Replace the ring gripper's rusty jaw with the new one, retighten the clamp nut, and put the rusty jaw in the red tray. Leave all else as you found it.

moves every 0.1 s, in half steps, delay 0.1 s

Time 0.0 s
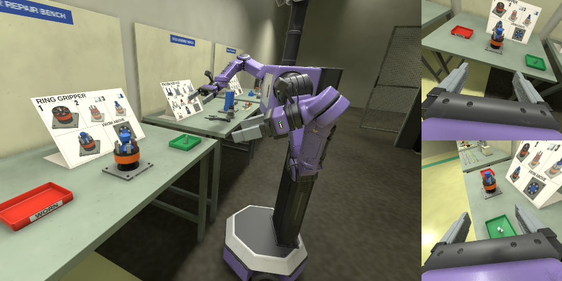C522 R483549506440538430424499564094e555498613 L522545381415543531533497594094e591588409

hold
B500500503
B500500510
B500500519
B500500529
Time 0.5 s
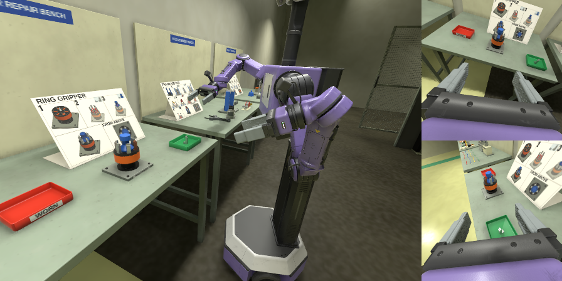C522 R482549503442538428422499562094e552498612 L525545379414543529530497595094e593588409

L501500498 B500500539
R499500497 B500500547
L503500499 B500500554
R501500498 L503500499 B500500561
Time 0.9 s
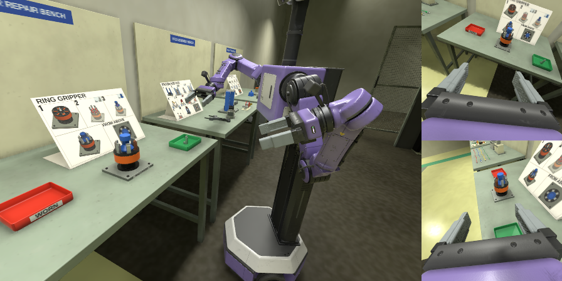C522 R482549489451538422415499553094e540498607 L538545371412543519519497598094e601588409

R501500498 B500500568
B500500573
B500500576
L503500499 B500500579
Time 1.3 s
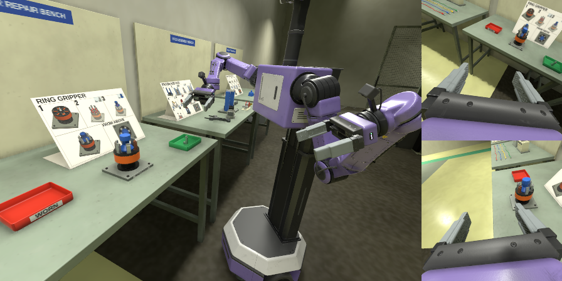C522 R486549461471538412405499531094e512498587 L569545359410543497495497600094e622588411

B500500581
B500500581
L500500500 B500500580
B500500578
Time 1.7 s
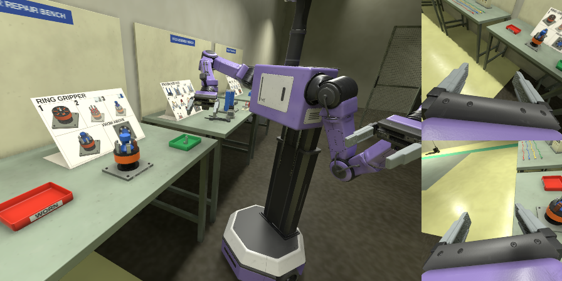C522 R495549437490538408401499510094e496498569 L598545355412543478474497597094e637588416

B500500575
B500500571
B500500566
B500500560
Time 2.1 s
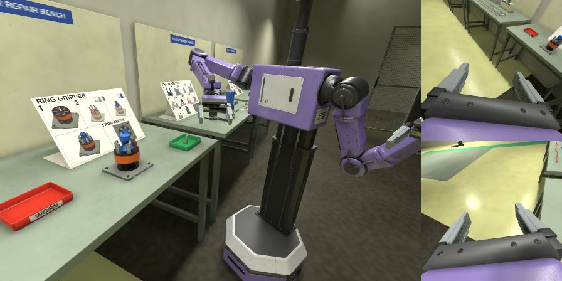C522 R511549412513538409401499486094e479498537 L631545358420543457451497587094e656588429

B500500552
B500500544
L497500501 B500500535
B500500526
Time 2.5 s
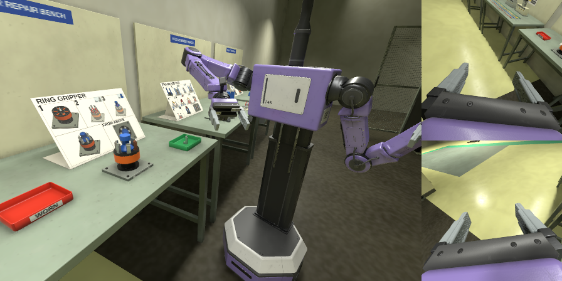C522 R523549400525538411404499472094e474498519 L649545363427543447440497580094e664588437

R499500502 B500500517
R496500503 L496498498
B506500501
B517500499
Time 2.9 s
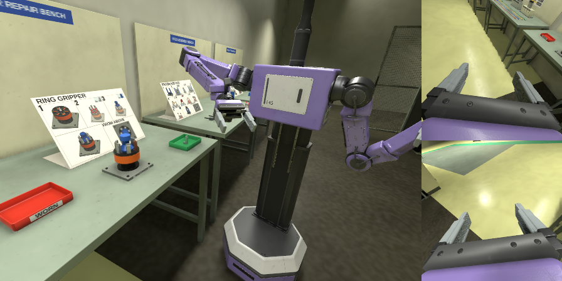C522 R525549398528538412405498469094e472498515 L653545364429543444437497578094e665588438

B529500499
B540500500
B550500500
B557500500
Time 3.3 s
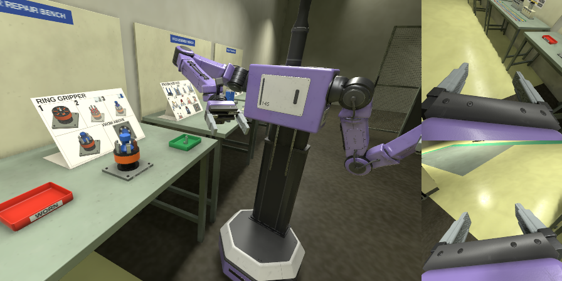C522 R515549385528538412405498469094e462499502 L642545351429543444437497578094e654588425

B562500500
B564500500
B563500500
B559500500
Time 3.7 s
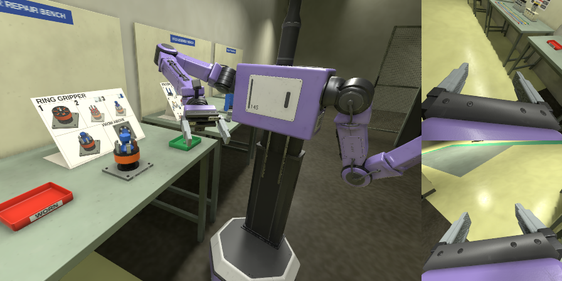C522 R500549366528538412405499469094e450498486 L627545332429543444437497578094e642588409

B553500500
B545500500
B534500500
B522500500
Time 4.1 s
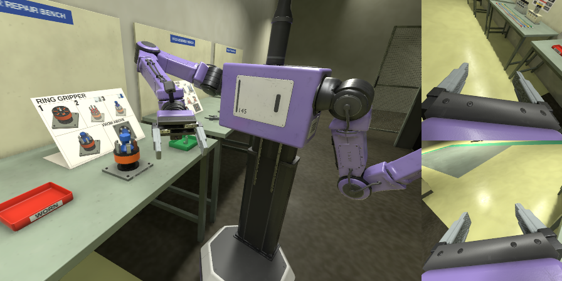C522 R485550347528539412405499469094e433498465 L612545314429543445437497578094e625588388

B510500500
B502500495
B499500486
L501500503 B499500475
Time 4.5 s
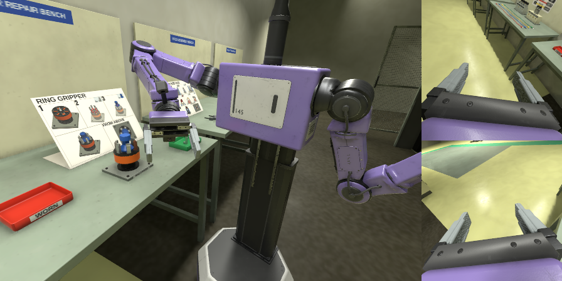C522 R483549346527538412405499470094e431498464 L610545312428543445438497578094e623588386

B500500464
R496500500 L495500497 B500500455
B500500446
B500500438
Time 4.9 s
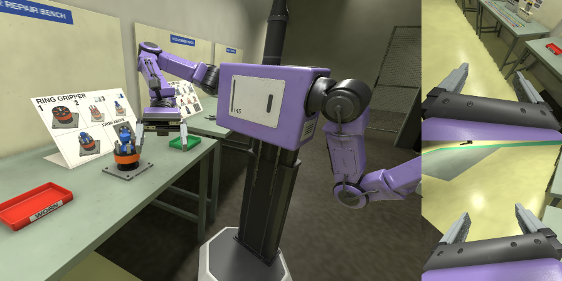C522 R471549358515538409401499483094e437498482 L592545306421543455449497586094e615588377

B500500432
R499500502 L497500501 B500500427
B500500424
B500500421
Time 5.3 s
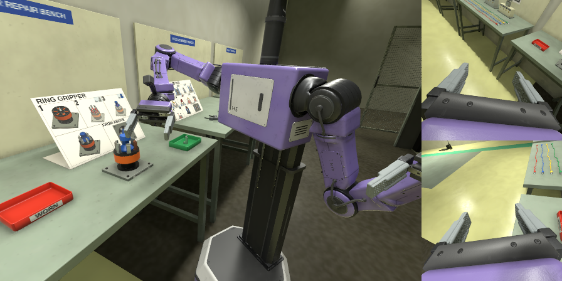C522 R458549376497538408400499502094e445498501 L566545302414543471466497594094e605588369

B500500421
B500500422
R500500500 B500500424
B500500428
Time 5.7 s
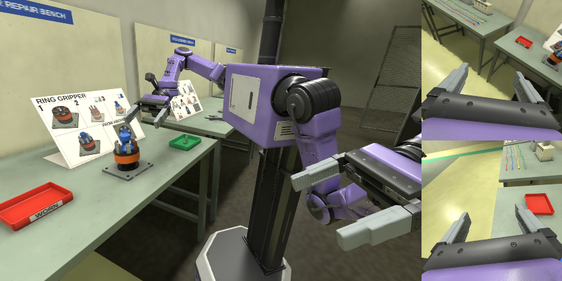C522 R445549406473538412404499528094e469498532 L530545306410543495492497600094e583588359

B500500433
B500500440
B500500448
R501500498 L503500499 B500500457
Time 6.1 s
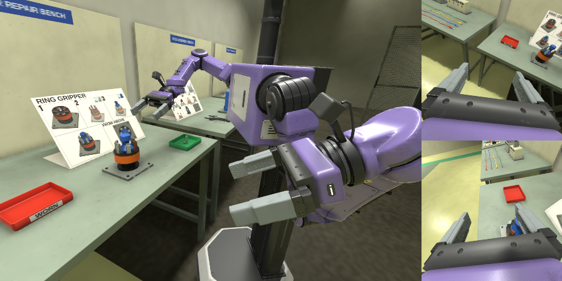C522 R441549428457538418411499546094e488498548 L506545314410543511511497599094e568588357

B500500467
B500500477
R501500498 L501500498 B500500488
R500500496 L504500497
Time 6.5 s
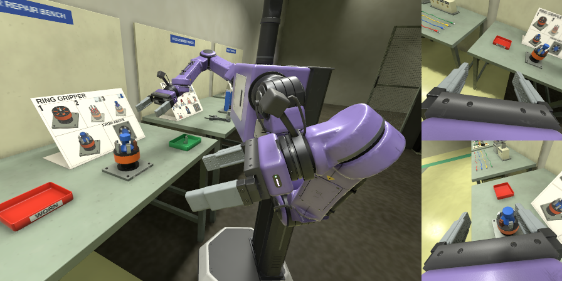C522 R440549437451538422415499552094e496498553 L497545318412543518518497598094e561588356

hold
L501500498
hold
hold
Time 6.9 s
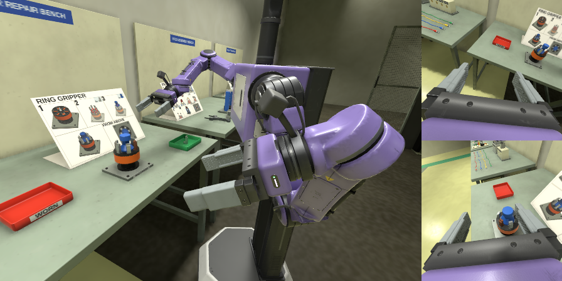C522 R440549436451538421415499552094e496498552 L497545318412543518518497598094e562588356

hold
L500498500
L500496500503500504500
L498490499505500507500
L497484496507500512500
L495476496510500516500
